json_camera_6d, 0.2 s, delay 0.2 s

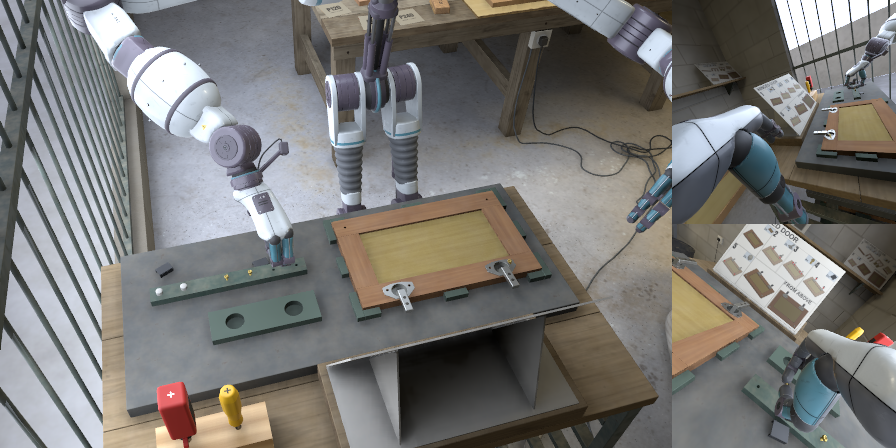R -119 72 1302, 5 75 66, 43 58 -69, 0, tips 24 44 134, 27 69 135, 9 54 88. L 627 -32 1257, -42 68 60, 59 -30 75, 119, tips 21 14 152, 30 -130 154, 6 -130 154. Base. Camera 1078, 0 -69 -72
{"right": {"position": [-0.119, 0.072, 1.302], "rotation": [0.903, -0.314, 0.294, 0.427, 0.580, -0.694], "gripper": 0.000, "thumb": [0.024, 0.044, 0.134], "index": [0.027, 0.069, 0.135], "middle": [0.009, 0.054, 0.088]}, "left": {"position": [0.627, -0.032, 1.257], "rotation": [-0.691, -0.669, 0.276, 0.592, -0.303, 0.747], "gripper": 0.119, "thumb": [0.021, 0.014, 0.152], "index": [0.030, -0.130, 0.154], "middle": [0.006, -0.130, 0.154]}, "base": [0.000, 0.000, 0.000]}

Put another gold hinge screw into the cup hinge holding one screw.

{"right": {"position": [-0.029, 0.068, 1.296], "rotation": [0.903, -0.303, 0.304, 0.427, 0.556, -0.713], "gripper": 0.001, "thumb": [0.024, 0.047, 0.133], "index": [0.027, 0.068, 0.135], "middle": [0.009, 0.054, 0.088]}, "left": {"position": [0.628, -0.031, 1.257], "rotation": [-0.691, -0.669, 0.275, 0.591, -0.303, 0.747], "gripper": 0.119, "thumb": [0.021, 0.013, 0.152], "index": [0.030, -0.130, 0.154], "middle": [0.006, -0.130, 0.154]}, "base": [0.000, 0.000, 0.000]}
